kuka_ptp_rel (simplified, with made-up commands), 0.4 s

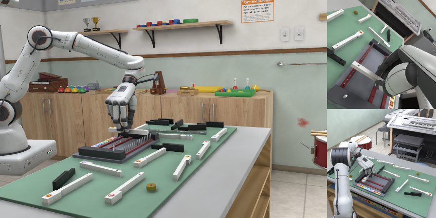R joints -19 25 90 -66 107 96, 594 45 86, 0 -2 -100, -25 -97 2, 7, tips 22 52 176, 33 81 178, 9 81 178, -14 60 80, -31 60 72. Torso joints 385. Base. Camera 999 -1211 387, -19 97 -17, 98 18 -4

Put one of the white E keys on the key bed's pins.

PTP_REL {A1 0.30, A2 0.29, A3 0.17, A4 0.23, A5 -0.74, A6 0.36}
GRIP(0.0)
